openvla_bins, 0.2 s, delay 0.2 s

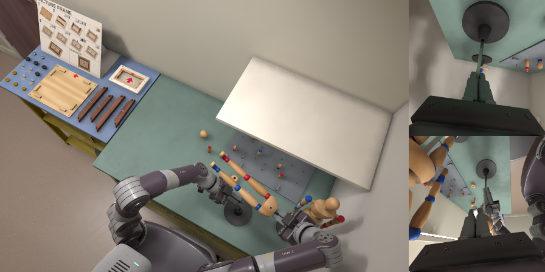R 237 255 927, -31 -13 94, -68 72 -13, 7. L 135 262 1137, 73 58 37, 43 -81 41, 7. Base. Camera 1284, 0 -44 -90

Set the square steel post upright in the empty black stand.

128 128 128 128 128 128 1 128 131 133 128 128 128 1 128 128 128
